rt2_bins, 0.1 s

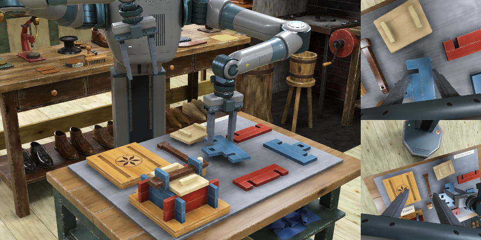R 527 -86 296, -1 15 -99, 0 99 15, 70. L 569 167 51, 0 -3 -100, -23 97 -3, 67. Base. Camera 1963 -328 740, -89 23 -38, 24 97 1

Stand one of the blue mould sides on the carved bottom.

0 139 139 119 156 128 128 138 129 128 139 107 126 119 141 128 128 128
